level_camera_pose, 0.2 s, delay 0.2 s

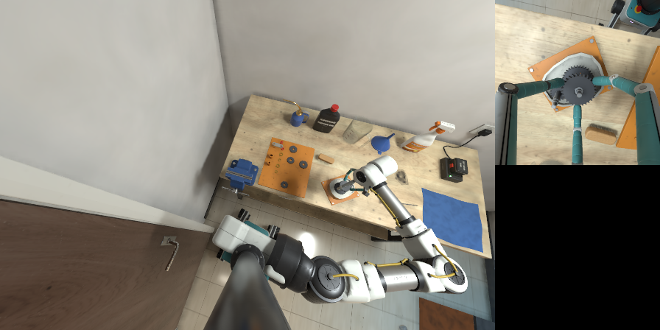R 521 996 268, -2 100 1, -80 -2 61, 54, tips 0 -32 199, 31 18 199, -28 16 199. Base. Camera 1096, -1 93 36, 100 1 0
R630749317498600501420498561054t500500500i500500500m500500500 B500500500

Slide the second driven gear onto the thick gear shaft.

R630757317498600501420498561039t501511498i482489496m514492496
